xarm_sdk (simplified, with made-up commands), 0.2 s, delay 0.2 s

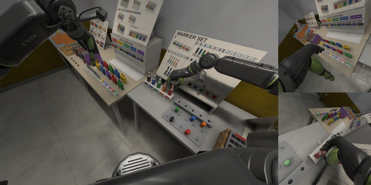R 451 -311 110, -1 0 -100, 63 78 -1, 13, tips 15 33 124, 24 61 125, 6 61 125, -10 42 57, -22 41 51. L 555 98 301, 0 0 -100, -100 0 0, 96, tips 15 12 123, 21 -106 124, 4 -106 125, -13 -107 122, -28 -104 102. Base. Camera 99 -19 524, 64 -14 -75, -21 -98 0
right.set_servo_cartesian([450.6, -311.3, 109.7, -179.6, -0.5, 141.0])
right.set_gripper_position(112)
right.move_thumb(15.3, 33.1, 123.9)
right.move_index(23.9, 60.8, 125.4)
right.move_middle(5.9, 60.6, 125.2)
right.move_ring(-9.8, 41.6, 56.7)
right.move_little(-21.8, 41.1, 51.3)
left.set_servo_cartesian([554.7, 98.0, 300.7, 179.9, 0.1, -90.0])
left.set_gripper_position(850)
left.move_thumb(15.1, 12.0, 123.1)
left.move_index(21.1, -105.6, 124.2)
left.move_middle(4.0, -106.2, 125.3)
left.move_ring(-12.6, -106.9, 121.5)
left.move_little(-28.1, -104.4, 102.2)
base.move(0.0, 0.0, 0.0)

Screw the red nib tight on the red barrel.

right.set_servo_cartesian([449.8, -310.3, 109.3, -179.7, -0.1, 105.7])
right.set_gripper_position(3)
right.move_thumb(16.9, 47.3, 119.5)
right.move_index(22.5, 53.4, 123.2)
right.move_middle(5.6, 52.9, 122.2)
right.move_ring(-9.9, 42.2, 56.2)
right.move_little(-21.7, 42.1, 50.4)
left.set_servo_cartesian([555.0, 98.3, 300.3, 179.9, 0.1, -90.0])
